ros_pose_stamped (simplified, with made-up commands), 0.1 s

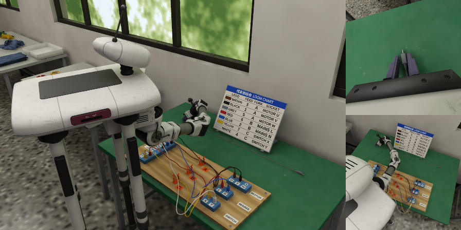R 684 582 23, -24 68 -70, 94 34 1, 21. Base. Camera -97 -1136 1080, 33 82 -48, 92 -40 -5
pose: {position: {x: 0.6843, y: 0.5820, z: 0.0226}, orientation: {x: -0.529, y: -0.755, z: -0.227, w: 0.316}}
gripper: {position: 0.0206}
base: {forward: 0.0000, left: 0.0000, turn_left: 0.000}

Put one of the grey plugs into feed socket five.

pose: {position: {x: 0.6843, y: 0.5819, z: 0.0227}, orientation: {x: -0.529, y: -0.755, z: -0.227, w: 0.315}}
gripper: {position: 0.0000}
base: {forward: -0.0001, left: 0.0002, turn_left: 0.000}
